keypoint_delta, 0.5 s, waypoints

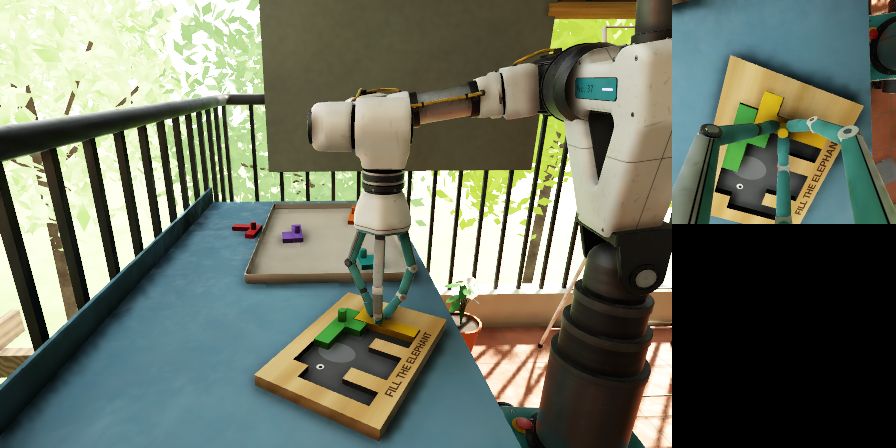R 69 351 575, 1 100 1, 77 -1 -64, 9, tips 0 -12 198, 9 4 199, -9 5 199. Base. Camera 386, 0 33 94, 100 0 0

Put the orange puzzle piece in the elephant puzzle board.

R500481502489500509511500490t500494501i506505500m494504500 B500500500
